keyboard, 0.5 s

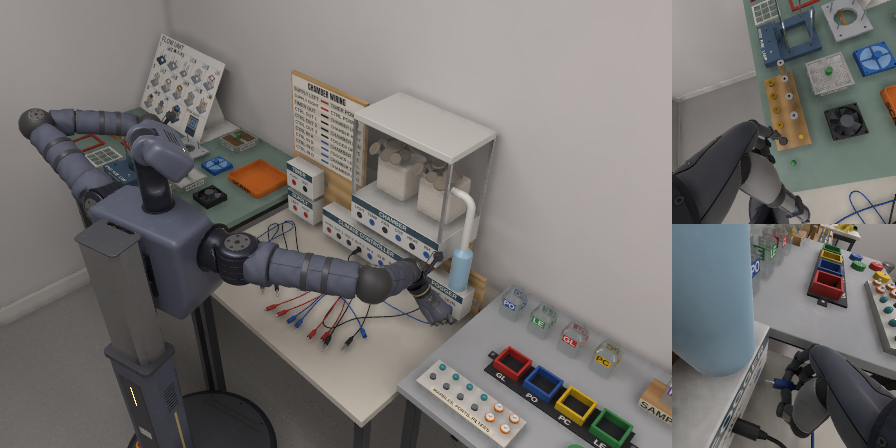R 327 1300 1233, 17 91 37, 65 18 -74, 0, tips 14 37 105, 19 58 106, 7 46 62, -10 43 56, -22 41 51. L -541 1076 1656, 51 85 -10, 75 -50 -44, 72, tips 15 12 123, 16 -106 124, 6 -44 74, -10 -40 66, -21 -39 60. Base. Camera 2133, 1 61 79, 100 -1 0

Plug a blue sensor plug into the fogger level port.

R> d4 f4 w4 k2 e4 j2 L> x1
